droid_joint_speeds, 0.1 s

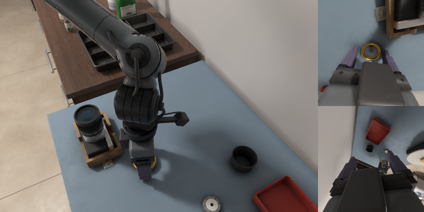R joints 46 39 -51 80 -72 -6 165, 530 -172 217, 7 53 -85, -78 -50 -37, 94. L joints 32 36 -79 93 -60 -45 -73, 303 160 20, 0 0 -100, 38 92 0, 74. Torso joints 590. Base. Camera 212 -117 552, 28 59 -76, 89 -45 -1

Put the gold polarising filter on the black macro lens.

[0.00, 0.00, 0.00, 0.00, 0.00, 0.00, 0.00, 0.00, 0.00, 0.00, 0.00, 0.00, 0.00, 0.00, 0.00, 0.63, 0.000, 0.000, 0.000, 0.00]
